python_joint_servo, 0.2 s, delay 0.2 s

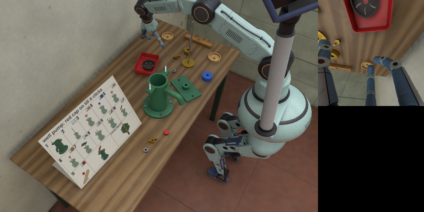R joints 0 52 51 -17 67 26, 643 -72 846, -1 -28 -96, 94 -32 9, 71, tips 0 -100 137, 13 8 147, -14 7 147. Torso joints 210. Base. Camera -79 982 1897, 32 -50 -80, -84 -54 0
arm.servo_j([0.004, 0.915, 0.893, -0.305, 1.177, 0.454])
arm.gripper.move(0.071)
arm.move_thumb(0.000, -0.100, 0.137)
arm.move_index(0.013, 0.008, 0.147)
arm.move_middle(-0.014, 0.007, 0.147)
torso.move(0.210)
base.move(0.000, 0.000, 0.000)

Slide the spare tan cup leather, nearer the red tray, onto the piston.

arm.servo_j([0.060, 0.909, 0.958, -0.397, 1.038, 0.187])
